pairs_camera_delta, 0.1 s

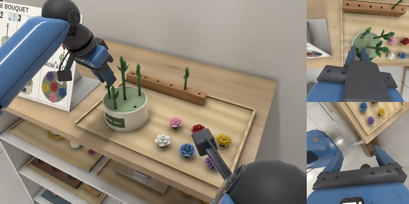R 113 171 411, 7 39 92, 79 -59 19, 94. L -128 -66 710, 27 50 82, 79 37 -48, 20. Base. Camera 1375, -1 -78 -62

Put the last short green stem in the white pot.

R: position x=+0 y=+0 z=+0 | L: position x=-2 y=-5 z=-8 | base forward=+0 left=+0 turn_left=+0.0
